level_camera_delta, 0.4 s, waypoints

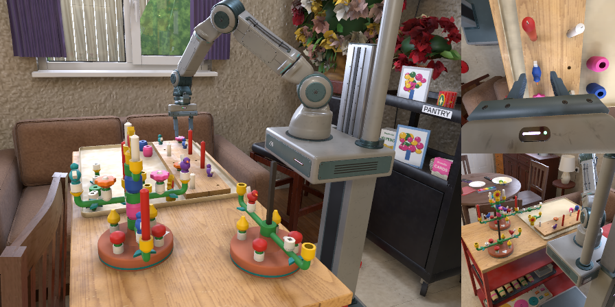R -177 407 1435, 6 98 -17, -93 0 -38, 48. Base. Camera 493, 1 32 95, 100 -4 0

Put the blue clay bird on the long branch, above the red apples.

R504542500
